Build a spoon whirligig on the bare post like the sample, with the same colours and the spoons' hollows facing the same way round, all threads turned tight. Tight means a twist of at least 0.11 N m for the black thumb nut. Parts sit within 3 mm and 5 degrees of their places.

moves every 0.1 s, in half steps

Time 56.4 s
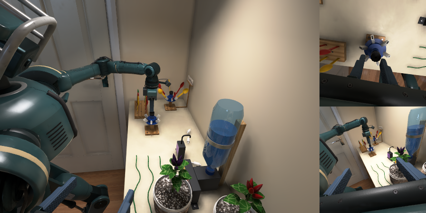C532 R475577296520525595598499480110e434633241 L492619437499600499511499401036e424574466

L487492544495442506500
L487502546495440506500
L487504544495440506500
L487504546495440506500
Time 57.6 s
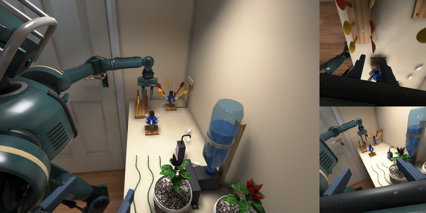C532 R475577296520525595598499480110e434633240 L484621467498599483600500491036e410575472

L493504536495452504500
L496502527497464503500
L496500514499482503500
hold
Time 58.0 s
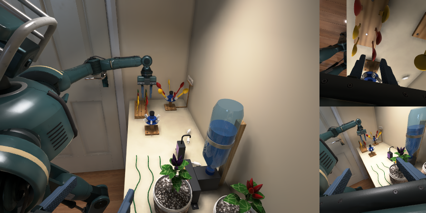C532 R475577296520525595598499480110e434633241 L483621472500598480599502513036e408576473

hold
hold
L500520494502500499500
L502540487
L502550487e498510501
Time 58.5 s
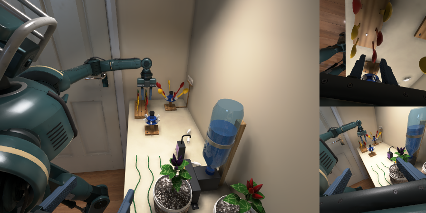C532 R475577296520525595598499480110e434633240 L483626470501598481599502513036e408577473

L501548489
L499542492502500499500
L500534494
L501518496500500500500
